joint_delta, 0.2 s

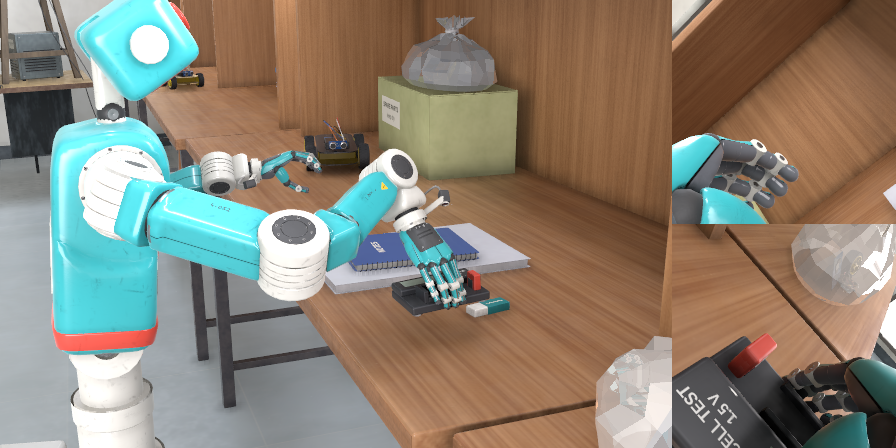R joints 74 40 -58 89 34 -114 115, 432 -230 68, 22 6 -97, 13 -99 -3, 63, tips 11 -9 81, 14 66 83, 3 66 83, -8 65 81, -19 62 71. L joints -7 51 12 132 12 -29 54, 380 222 121, 78 -22 -58, -61 -10 -79, 30, tips 10 -11 82, 14 -51 83, 2 -51 82, -9 -52 80, -18 -53 72. Torso joints 331. Camera 9 -1139 456, 28 92 -29, 95 -30 -3

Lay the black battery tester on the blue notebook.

R516447470542511539435487t498519502i500480501m501490500r501495500l499497501 L500501501501501499500499t500500500i500500500r501501500l500500500
